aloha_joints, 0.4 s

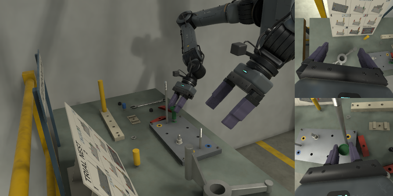R joints 74 66 -115 128 -6 -48 -86, 458 -216 90, 69 18 -70, 26 -97 0, 34. L joints 113 61 -109 119 -55 -18 -50, 571 246 307, 65 -17 -74, -26 -97 0, 94. Torso joints 491. Camera 919 677 587, -32 -86 -40, -92 38 -6
[1.973, 1.060, -1.894, 2.079, -0.952, -0.314, -0.879, 1.00, 1.285, 1.157, -2.012, 2.236, -0.100, -0.841, -1.495, 0.36, 0.491]

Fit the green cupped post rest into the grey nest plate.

[1.972, 1.060, -1.894, 2.078, -0.951, -0.314, -0.879, 1.00, 1.273, 1.152, -2.017, 2.225, -0.074, -0.838, -1.514, 0.25, 0.491]
